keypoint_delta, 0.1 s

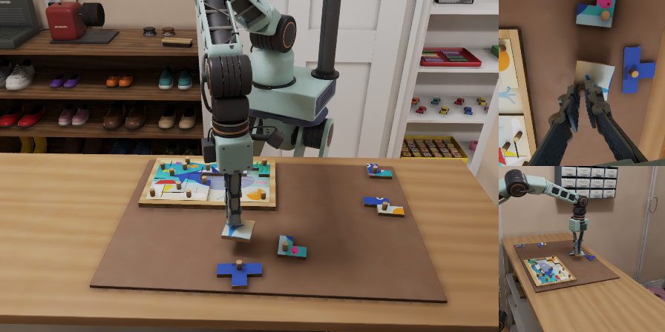R -33 537 677, 0 100 -1, 22 -1 -98, 10. Base. Camera 618, 0 54 84, 100 0 0

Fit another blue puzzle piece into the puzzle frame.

R498493515508499490489499509
